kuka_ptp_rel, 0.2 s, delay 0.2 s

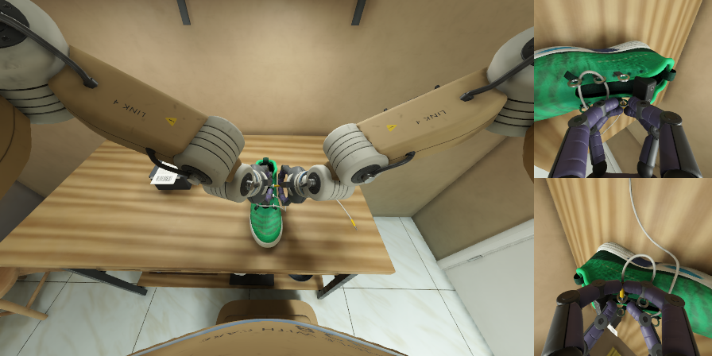R joints 111 9 -122 115 -43 -34 2, 453 -40 93, 58 32 -75, -79 -1 -61, 0, tips 0 -9 130, 0 8 131. L joints 115 -2 -118 111 -50 -28 17, 437 -8 114, 57 -30 -77, 81 4 58, 13, tips 0 15 146, 0 -14 146. Torso joints 454. Base. Head 0 48. Camera 105 -1 521, 67 0 -75, 0 -100 0

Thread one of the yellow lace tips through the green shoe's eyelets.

R: PTP_REL {A1 0.07, A2 -0.65, A3 0.38, A4 -0.23, A5 -0.58, A6 0.16, A7 0.70}
R: GRIP(0.0)
L: PTP_REL {A1 -0.16, A2 -0.12, A3 -0.06, A4 -0.20, A5 0.07, A6 -0.05, A7 -0.09}
L: GRIP(13.1)
